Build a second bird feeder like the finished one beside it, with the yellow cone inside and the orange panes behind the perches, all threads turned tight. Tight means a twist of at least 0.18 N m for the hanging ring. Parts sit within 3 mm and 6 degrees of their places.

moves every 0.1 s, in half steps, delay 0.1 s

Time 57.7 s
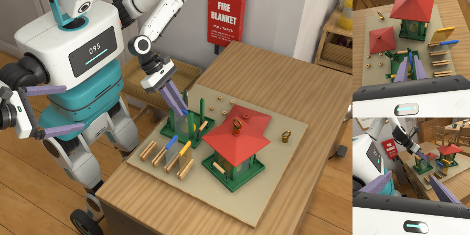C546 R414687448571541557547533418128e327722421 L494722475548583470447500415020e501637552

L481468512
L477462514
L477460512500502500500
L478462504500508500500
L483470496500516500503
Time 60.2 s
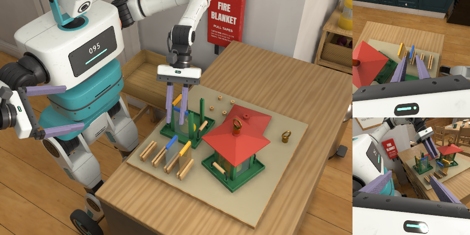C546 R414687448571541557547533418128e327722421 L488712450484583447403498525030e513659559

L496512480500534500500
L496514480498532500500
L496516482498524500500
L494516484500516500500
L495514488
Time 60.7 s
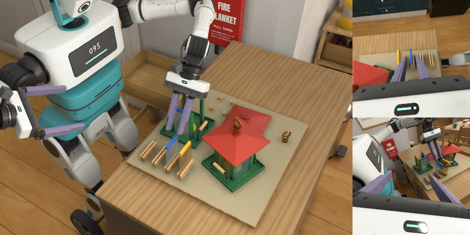C546 R414687448571541557547533418128e327722421 L487715445470583452414497551030e513666551

L495512492500502500500
hold
hold
hold
L500502498
L498506496500500498500
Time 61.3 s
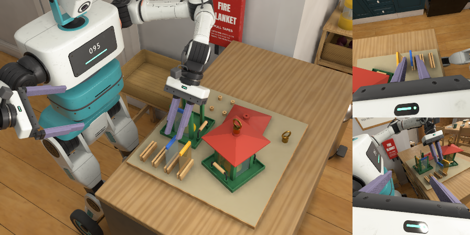C546 R414687448571541557547533418128e327722421 L486717444469583453415497553030e513666550

L495512492
L493516491
L493520489
L493520489
L493518491
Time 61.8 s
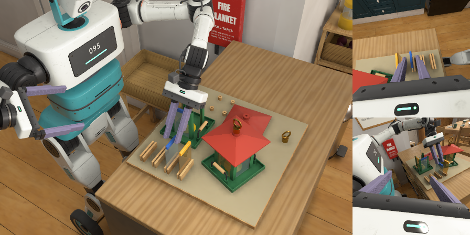C546 R414687448571541557547533418128e327722421 L485721442469583453415498553030e512668548

L495512492
L500506496
hold
L500500500
L500500500500500500470
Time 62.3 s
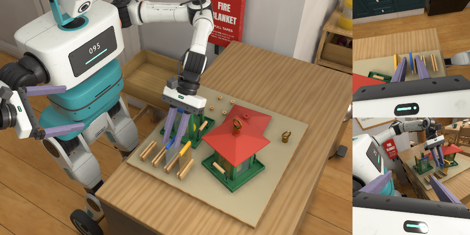C546 R414687448571541557547533418128e327722421 L484723440469583453415498553030e512669546

hold
hold
hold
hold
hold
hold
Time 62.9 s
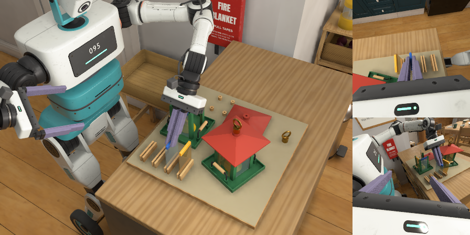C546 R414687448571541557547533418128e327722421 L484723440469583453415498553007e512669546

hold
hold
hold
hold
hold
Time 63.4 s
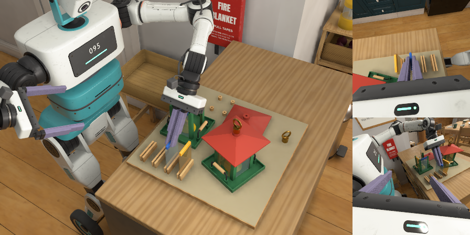C546 R414687448571541557547533418128e327722421 L484723440469583453415498553007e512669546

hold
hold
L500494500
L500486500
L500472498
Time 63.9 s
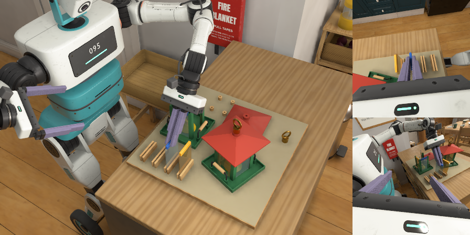C546 R414687448571541557547533418128e327722421 L484722440469583453415498553007e512668546

L500460498e494472497
L502452500e494468501
L502446504500496498500e496474504
L505444508500488500500e497470510
L507444511500482500500
